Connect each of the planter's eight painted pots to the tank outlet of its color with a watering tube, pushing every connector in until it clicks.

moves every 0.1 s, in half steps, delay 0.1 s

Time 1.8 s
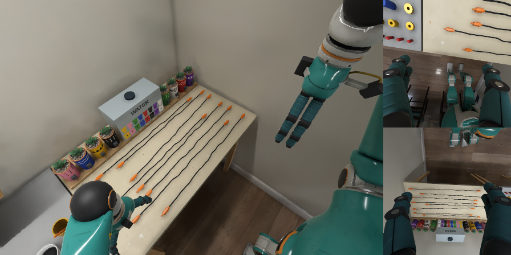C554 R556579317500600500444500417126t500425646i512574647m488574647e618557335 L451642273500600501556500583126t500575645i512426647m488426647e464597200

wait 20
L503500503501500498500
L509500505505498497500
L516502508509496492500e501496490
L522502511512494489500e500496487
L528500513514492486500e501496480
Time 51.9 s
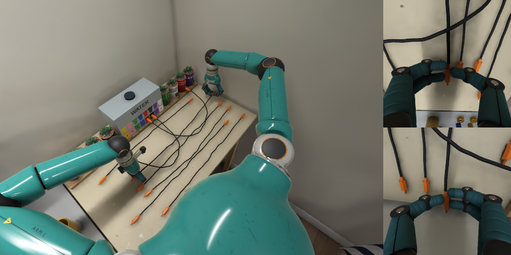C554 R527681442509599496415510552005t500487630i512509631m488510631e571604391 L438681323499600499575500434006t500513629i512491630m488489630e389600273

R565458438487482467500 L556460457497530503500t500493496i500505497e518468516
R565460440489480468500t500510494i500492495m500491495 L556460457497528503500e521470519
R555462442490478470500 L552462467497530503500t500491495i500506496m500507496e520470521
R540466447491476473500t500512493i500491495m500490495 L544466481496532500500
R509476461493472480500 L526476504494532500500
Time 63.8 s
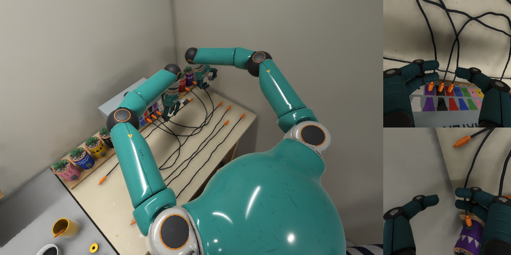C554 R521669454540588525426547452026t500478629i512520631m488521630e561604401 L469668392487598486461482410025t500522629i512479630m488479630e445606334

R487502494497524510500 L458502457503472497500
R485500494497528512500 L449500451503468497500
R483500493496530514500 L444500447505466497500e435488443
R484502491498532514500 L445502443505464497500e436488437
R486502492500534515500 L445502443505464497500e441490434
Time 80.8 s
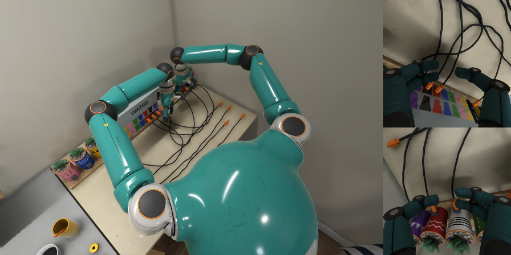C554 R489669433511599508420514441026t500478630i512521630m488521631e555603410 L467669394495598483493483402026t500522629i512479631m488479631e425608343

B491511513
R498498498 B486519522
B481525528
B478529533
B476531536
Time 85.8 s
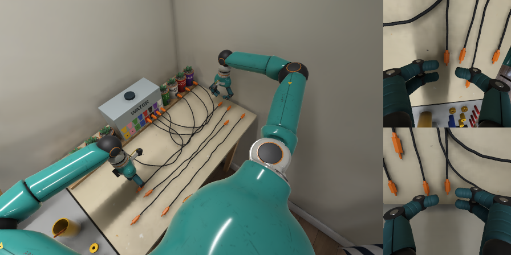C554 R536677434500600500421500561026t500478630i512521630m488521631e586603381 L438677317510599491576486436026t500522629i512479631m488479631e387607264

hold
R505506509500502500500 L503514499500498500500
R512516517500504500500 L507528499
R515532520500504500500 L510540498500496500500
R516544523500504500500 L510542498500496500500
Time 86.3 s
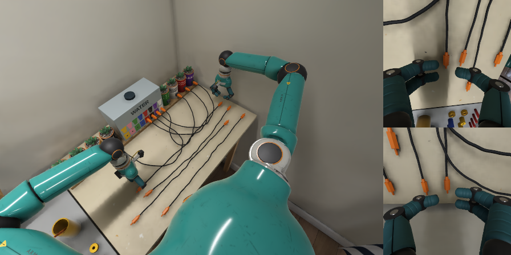C554 R537680437500600500422500563026t500478630i512521630m488521631e585604381 L439681317511599491576486437026t500522629i512479631m488479631e387609264

R509554515 L505536498
R501558503 L503526499
R493548490 L501524498500498500500
R488530483 L500524500
R485512480 L500524500
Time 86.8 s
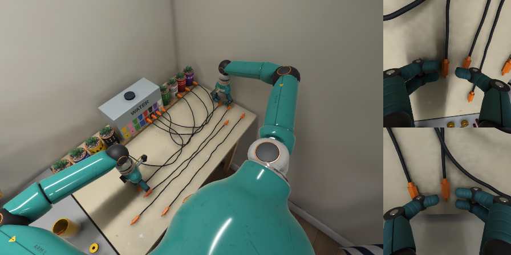C554 R538693438500600500423500564026t500478630i512521630m488521631e582609384 L440690316511599491578486439026t500522629i512479631m488479631e387614266

R485504480 L500520500
R491500487 L500512500
hold
hold
hold
R500502500t500507500i500495500m500495500 L500502500500502500500t500496500i500505500m500505500
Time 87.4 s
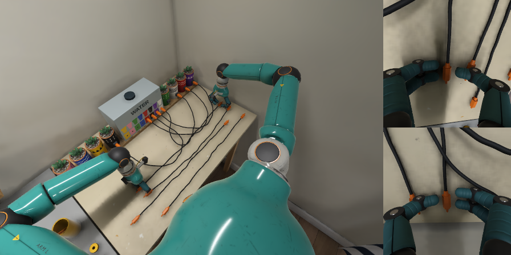C554 R535694435500600500423500564026t500478630i512521630m488521631e583609383 L440693316511599491578486439026t500522629i512479631m488479631e387616266

R500504500 L498504499
Rm500495500 L498504499t500496500i500505500m500505500
R502502501t500503500i500495500m500495500 L499502502t500497500i500505500m500505500
Rt500502500i500495500m500495500 Lt500497500i500505500m500505500
Rt500502500i500495500m500495500 L500502500t500497500i500505500m500505500
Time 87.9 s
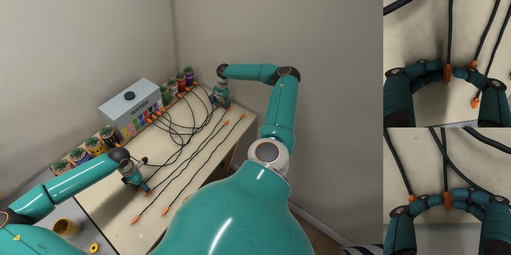C554 R536695435500600500423500564013t500485630i512515630m488515631e582609383 L440694317511599491577486438015t500517630i512485631m488485631e387617266

Rt500498500i500495500m500498500 Lt500497500i500505500m500505500
Ri500495500m500500499 Lt500496500i500505500m500505500
Ri500495500 Lt500501500i500505500m500499500
Ri500495500 Li500505500m500499500
Rt500502499i500500499 Lt500497498i500502499m500503498
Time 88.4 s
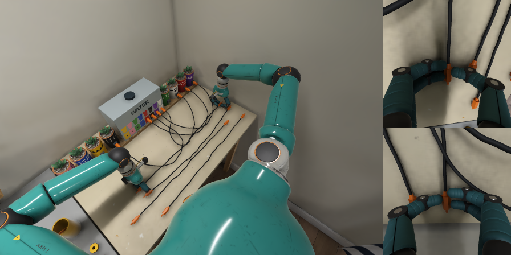C554 R536695435500600500423500564010t500483630i512508631m488513630e583609383 L440694317511599491577486438008t500515630i512492631m488489631e387617266

Rt500505498i500499499m500497499 Lt500495497m500504498
R500498500 L502498501t500495498
R499486497i500498499 L502486501t500495498m500504499
R498470495t500503499 L504472502i500503498
R501452492502496501500t500503499i500497499m500497500 L509454500502504501500t500495498m500505499
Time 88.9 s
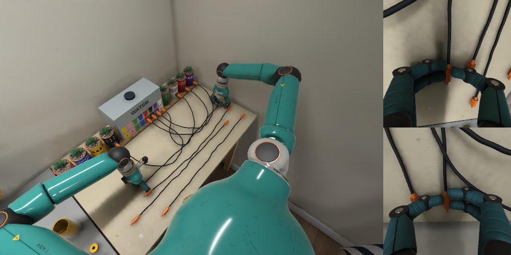C554 R536693434500600500423500564007t500486629i512508630m488511630e583608383 L440692317511599491577486438006t500514630i512492631m488489631e388616266

R509442484503492499500t500504498i500496498m500497499 L515442496501510503500t500494497i500504497m500505498
R524438471501484498500t500505498m500496499 L528440486501518507500e508458510
R538440460503476497500i500495497m500496498 L539440476502528510500t500493496i500505497m500506497e514454517
R547442453503472497500t500506497m500495498 L547442469504532511500e521452522
R545444448503468497500i500494497 L548444467506536511500t500492495i500506496m500507496e519456522
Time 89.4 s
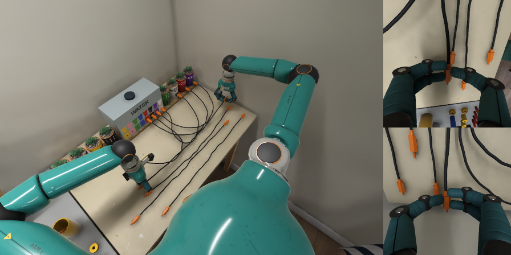C554 R542677427501600503415500552006t500486629i512508631m488511630e593603377 L447676313504600492566492426006t500514630i512492631m488490631e389607268

R527454449503466497500t500507496m500494497e531490475 L533452471504536511500e516466514
R502464451502466496500t500508496i500493497 L515462481504536506500e511476505
R466478454502466496500t500508495i500493496m500493497 L490480493503536503500t500490494i500507496m500508496e497488488
R434490457500466496500t500509495i500492496 L468492503504536502500e486498472
R410502462498466495500i500492495m500493496 L451502511501534498500
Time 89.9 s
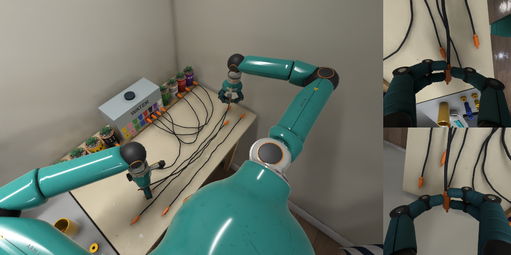C554 R541667414503600506403501522006t500486630i512508631m488511631e603599368 L451667308494600497537500407006t500514630i512492630m488490631e392599270

R399508466498468495500e432498548 L443506518501532498500t500489493i500508495m500510495
R397512467498470495500t500510494i500491495m500492496e421496548 L441510519501532498500
R398508467500470496500e417498544 L442510518502530496500
R399510466500470496500t500511493i500490494m500491495 L442510516500530496500t500487492i500509494
R399510466500470496500 L442508518501532498500i500510494m500511494
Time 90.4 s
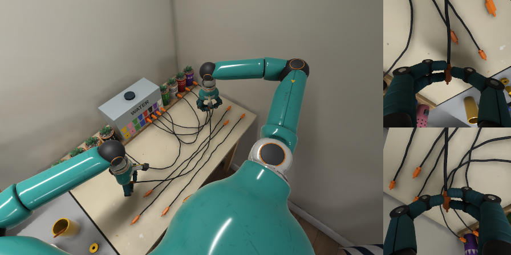C554 R514669404506600507401507492006t500486630i512508631m488511631e584599380 L436669312497600500508500400006t500514630i512492630m488490631e387602260

R398512467500470496500t500512492 L442510518501532498500
R398510467500470496500t500513492i500489493m500489494 L442510518501532498500t500486491m500512494
R397510465502470496500 L442510518501530498500
R397510465502470495500t500514491i500488493e396504508 L443510518501530498500t500485490i500511493m500513493
R399510466502470495500e394506501 L442510518499532497500
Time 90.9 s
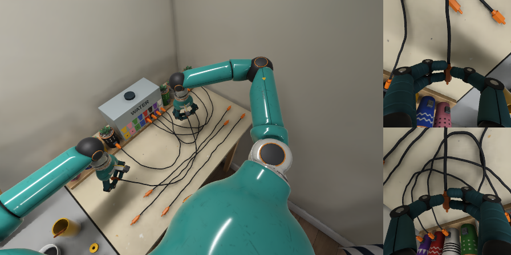C554 R485672394509599510407512464005t500487630i512508631m488510631e557602388 L420671317499600500479500402005t500513630i512492631m488490631e384606253

R399508466502468496500t500515490i500487492m500488493e393508494 L442508518498532499500t500484489i500512492
R399510466502468496500e396508486 L443508518500532500500
R398512467503470497500t500516489i500486491m500487492 L443512518501532498500t500484488i500513491m500514491
R403514472503472497500 L443514518499530497500e499508502
R410514477503472499500 L444514521498528499500
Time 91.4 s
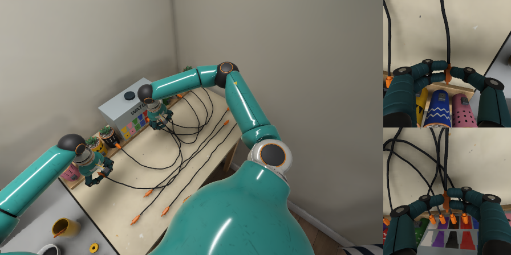C554 R458675385510598515422517439005t500487630i512508631m488511631e528604386 L404674322501600500451500413005t500513630i512492631m488490631e383610251

R431528493501474498500 L454526523500526500500
R448536509500478500500 L461536524500522500500
R465530515500484500500 L470532522500516500500
R480522515502490501500 L482522516502510501500
R491512509 L492512507
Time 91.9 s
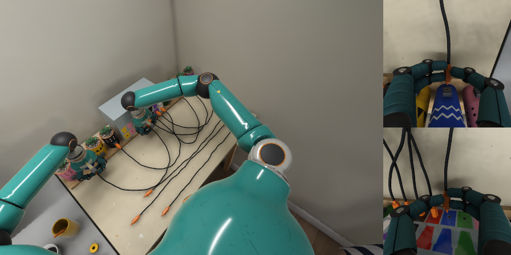C554 R442682386509598517436519425005t500487630i512508631m488511631e511611379 L393681328502600498434500425005t500513630i512492631m488490631e384614255

hold
L500500500
hold
R497500501 L499500502
R490504507 L491502505503500503500
R482506511 L485504509504500506500
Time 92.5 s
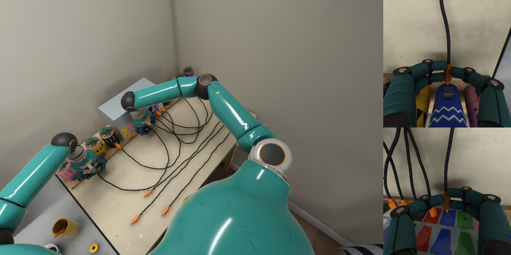C554 R441683387508598518437519425005t500487630i512508631m488511631e510612379 L392682329501600500433500425005t500513630i512492631m488490631e384615256

R482504511 L483504508
R485502509 L486502511502500501500
R489498510 L489500510
R489496510 L489500510
R486496511t500517489i500485491m500486492 L486500511
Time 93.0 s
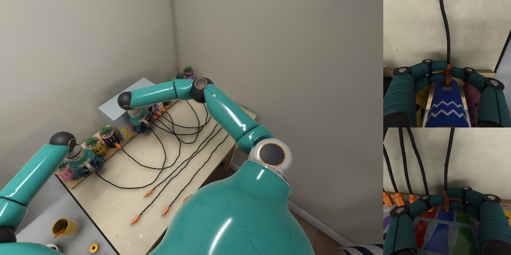C554 R437684390508598518437519425005t500487630i512508631m488510631e506614377 L389683331499600501433500425005t500513630i512492631m488490631e384615257

R483496512 L485500513
R483496512 L483500512
R483498514 L483498514
L483500514
Rt500518487i500485490m500485491
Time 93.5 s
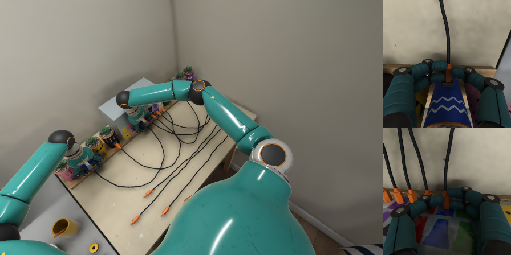C554 R435684391508598518437519425005t500487630i512507632m488510631e504615375 L387683333499600501433500425005t500513630i512492631m488490630e385616258

R493500506 L493500506
R497500501 L497500501
hold
R497500501 L497500501
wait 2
R499500502t500516489i500487491m500487492 L497500501t500491494i500507496m500507496
R500500500t500506495i500497495m500496496 L500500500t500501500i500501500m500501500
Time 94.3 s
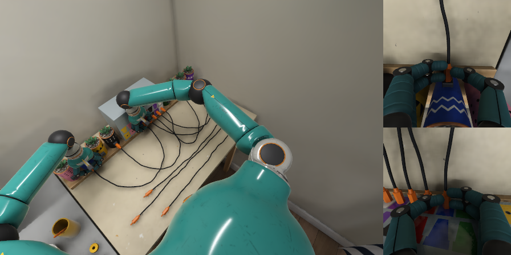C554 R435684391508598519437519425005t500487630i512507632m488510631e505614376 L387683333499600502433500425005t500513630i512492631m488490630e384616258

Rt500496498i500509498m500507498 Lt500502500i500499500m500499500
Rt500491500i500512499m500510499 Lt500503500i500497500m500497500
Rt500490501i500514500m500511500 Lt500504500i500495500m500496500
R501498498t500493501i500508501m500507501 L501500498t500508501i500490500m500492500
R503488497t500498500m500502501 L503490497t500506500i500489500m500492500
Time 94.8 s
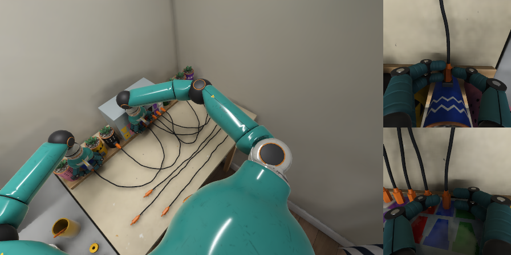C554 R435684391508598519437519425024t500479630i512519630m488520630e505614376 L387683333499600502434500425012t500517630i512489631m488487631e384616258

R506476496498502499500e504480500 L504476495e500478496
R510464492500506500500 L510462492500494500500t500501499e500476491
R517458486500512500500 L517456486500488500500e499478488
R527460479500518500500 L525460478500482500500m500499500e497476481
R534464478500526500500 L531464475500474500500
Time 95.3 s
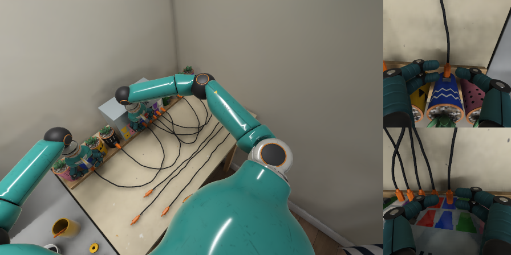C554 R439675388509598518432519429026t500478630i512521631m488520631e507609377 L390674330498600502438500421026t500522629i512479631m488480631e384611256

R548472486498532499500 L538472473498468499500
R560480498497536501500 L542478475498464499500t500499500
R573488513497538501500 L544488480500464500500
R583494526497536503500 L544494485500464500500
R587498535497536503500e584488529 L544500489498462499500
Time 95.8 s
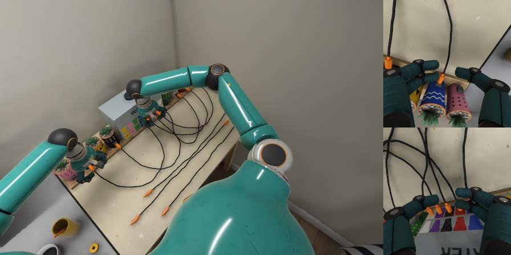C554 R455670388512598513413517454026t500478630i512521631m488520631e519604382 L401669324498600501466500406025t500522629i512479631m488479631e384607251

R590502538497536503500e587490522 L544502489498462499500
R589502540496536505500e588496518 L542502488500464500500
R590502538496536505500e591496512 L542502488501464498500
R590502538497536503500 L545504487499464497500
R592502539498536504500 L545502487498464499500
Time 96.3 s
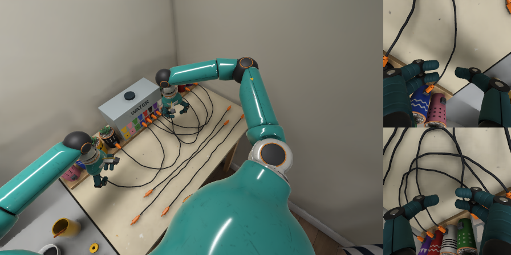C554 R479670398511599505402512486026t500478630i512521631m488520631e544602388 L413669320499600500500500400025t500521629i512479631m488479631e384605252

R592502539498536504500 L544502489500462500500
R590502538498536504500 L544502489501462498500
R588500538499538506500 L544502489501464498500
R588500538499536506500 L542502488500464500500e504492515
R590502538500536504500 L542500488500464500500e506490516
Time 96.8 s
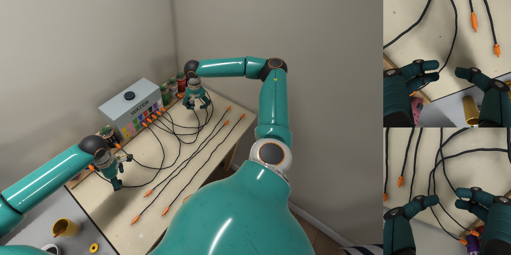C554 R504670408507600501402506521026t500478630i512521631m488520631e569602386 L425670317499600500535500406025t500521629i512479631m488479631e385605255

R590504538500536504500 L543502487500464500500e505494518
R590502538500536504500 L545502487501462498500e507494519
R590502538500536504500 L545502487499462497500e506496520
R587504537500534504500 L544504489499466497500e509496519
R585508536501530503500 L545510487500470500500
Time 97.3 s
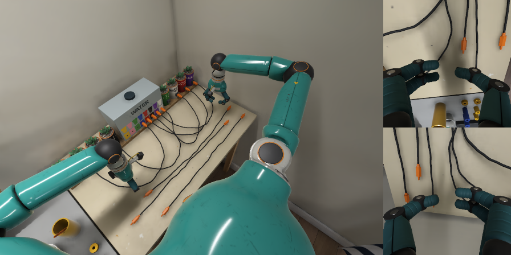C554 R529671419502600499415502552026t500478630i512521631m488520631e588601379 L437670314500600500565500424025t500521629i512479631m488479631e387603259

R574516531501522503500 L544516485500476500500
R560522523501514503500 L541522486500486500500
R544526515 L536526488500494500500
R531522509 L528522491
R515514505 L515514496
